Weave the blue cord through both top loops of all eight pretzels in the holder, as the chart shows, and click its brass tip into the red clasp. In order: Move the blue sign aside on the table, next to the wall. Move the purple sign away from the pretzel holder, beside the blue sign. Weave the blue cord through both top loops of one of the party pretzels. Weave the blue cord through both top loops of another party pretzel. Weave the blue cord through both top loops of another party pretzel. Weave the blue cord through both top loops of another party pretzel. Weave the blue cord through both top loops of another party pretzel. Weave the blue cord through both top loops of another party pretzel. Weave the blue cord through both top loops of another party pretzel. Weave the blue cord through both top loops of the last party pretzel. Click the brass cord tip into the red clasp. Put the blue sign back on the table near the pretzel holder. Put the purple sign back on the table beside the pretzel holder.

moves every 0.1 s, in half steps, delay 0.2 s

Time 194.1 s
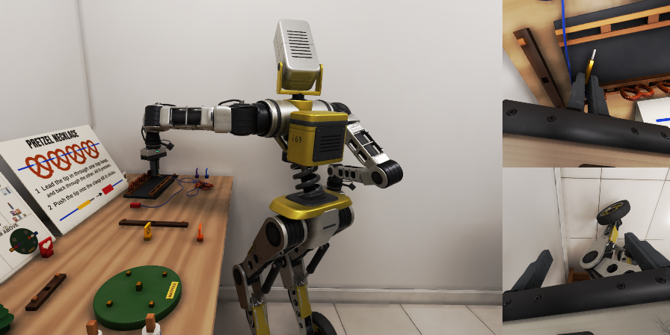C516 R600639548501600500527500404110e621567482 L393599552500600501456500410006e421526488

L512488503500592500500
L511494500500592500500
L511498498500590500500
L511500498500590500500e498494495
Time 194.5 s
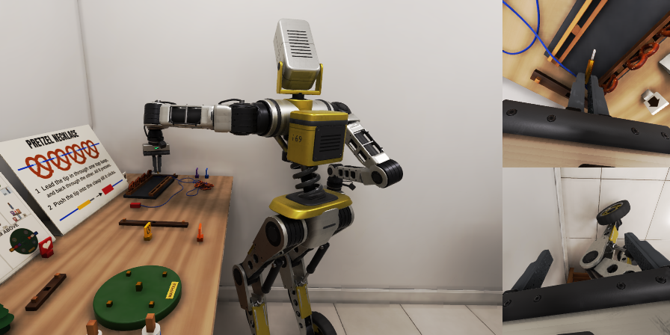C516 R600639548501600500527500404110e621567482 L396595553500600500406500467006e421524488

L510500495500592500500
L511498494500592500500
L511500489498592499500
L509500488498590499500
